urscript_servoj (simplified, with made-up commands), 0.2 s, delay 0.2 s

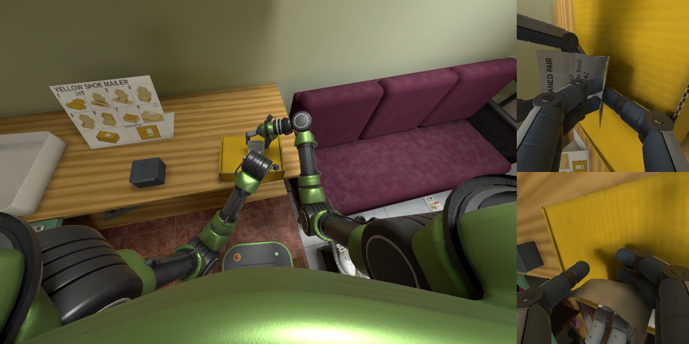R joints -3 15 100 71 -88 113, 589 -18 135, 10 55 -83, -7 -83 -56, 29, tips 0 -23 145, 12 22 146, -12 22 147. L joints -41 4 119 -11 -110 34, 526 -26 122, 82 -3 -57, -57 2 -82, 0, tips 0 6 145, 12 -6 147, -12 -7 146. Torso joints 588. Base. Camera 124 -5 775, 45 -4 -89, -8 -100 0
right: servoj([-0.0472, 0.2659, 1.7393, 1.2467, -1.5284, 1.9709])
right: rq_move(197)
right: set_thumb([0.000, -0.023, 0.145])
right: set_index([0.012, 0.022, 0.146])
right: set_middle([-0.012, 0.022, 0.147])
left: servoj([-0.7089, 0.0686, 2.0732, -0.1912, -1.9125, 0.5871])
left: rq_move(255)
left: set_thumb([0.000, 0.006, 0.145])
left: set_index([0.012, -0.006, 0.147])
left: set_middle([-0.012, -0.007, 0.146])
set_torso([0.588])
set_base([0.000, 0.000, 0.0000])

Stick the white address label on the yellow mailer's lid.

right: servoj([-0.0485, 0.2263, 1.7241, 1.2501, -1.5124, 1.9211])
right: rq_move(196)
right: set_thumb([0.000, -0.024, 0.145])
right: set_index([0.012, 0.023, 0.147])
right: set_middle([-0.012, 0.023, 0.147])
left: servoj([-0.7076, 0.0670, 2.0713, -0.1871, -1.9138, 0.5878])
left: set_thumb([0.000, -0.003, 0.140])
left: set_index([0.012, 0.002, 0.143])
left: set_middle([-0.012, 0.000, 0.143])
